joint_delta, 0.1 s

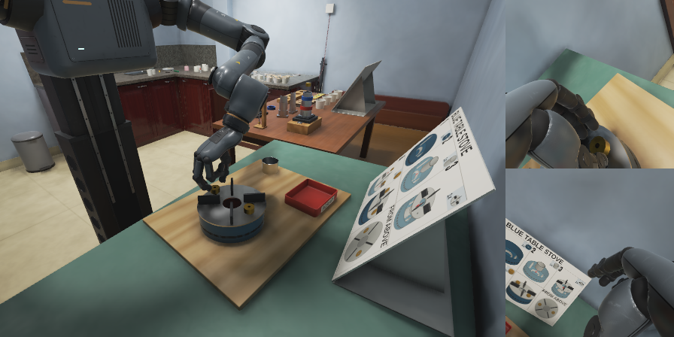R joints 111 35 -66 66 -103 90 -126, 598 69 558, 0 0 -100, 100 0 0, 96, tips 17 -13 122, 29 106 123, 6 107 125, -18 107 121. L joints 53 46 -73 107 91 -53 -49, 442 0 104, 0 1 -100, 32 95 1, 28, tips 17 -24 123, 26 -69 125, 6 -69 125, -13 -40 67. Torso joints 779. Camera 823 -386 424, -50 73 -47, 83 56 -1

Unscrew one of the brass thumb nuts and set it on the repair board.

R500500500500500500499500 L499496498494499500500499t500500501i500500500m500500500r500500500
